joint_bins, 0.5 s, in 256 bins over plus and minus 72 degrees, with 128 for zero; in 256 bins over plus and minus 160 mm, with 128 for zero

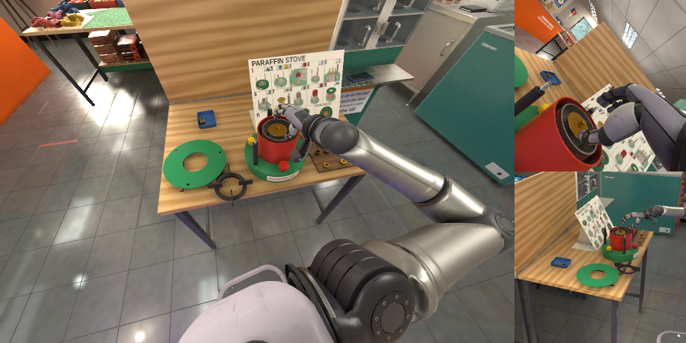R joints 131 102 60 137 -131 -44 43, 472 -257 208, 54 5 -84, 83 13 54, 56, tips 13 7 104, 18 74 105, 4 76 105, -11 75 102. Torso joints 707. Base. Head -22 55. Camera 116 -30 561, 53 -21 -82, -38 -93 0

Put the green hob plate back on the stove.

125 74 129 104 153 129 135 169 127 119 129 128 131 128 128 128 128 128 128 128 128 128 128 128 128 128
